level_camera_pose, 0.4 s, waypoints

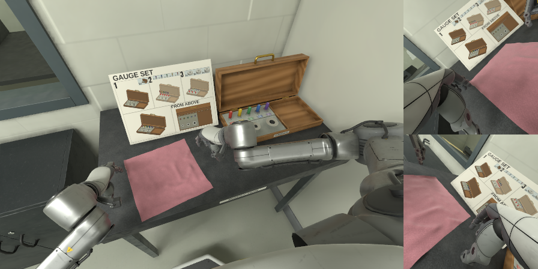R 17 613 431, -7 99 7, -70 -10 71, 35, tips 13 16 135, 17 88 137, 6 46 89, -11 42 77. L -297 613 273, -2 99 10, 15 10 -98, 104, tips 9 10 133, 25 -112 135, 7 -112 135, -12 -113 131. Base. Head -18 50. Camera 671, 0 77 64, 100 0 0
R504653358493599507430490571035t500500500i500500500m500500500r500500500 L426653318498599510515510402104t500500500i500500500m500500500r500500500 B500500500 E500500

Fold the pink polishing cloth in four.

R504653358492599508430489571102t496474498i507524498m500562546r497567555 L426653318498599511514511402104i500500501 E499500
